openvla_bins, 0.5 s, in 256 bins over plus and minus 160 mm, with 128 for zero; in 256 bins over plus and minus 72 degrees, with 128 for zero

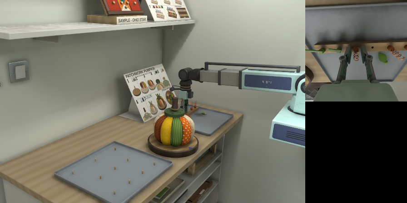R 189 57 1786, -2 95 32, 57 -25 79, 27. Base. Camera 661, 2 -95 -32

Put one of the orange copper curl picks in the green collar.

128 128 128 128 128 128 1 128 128 128
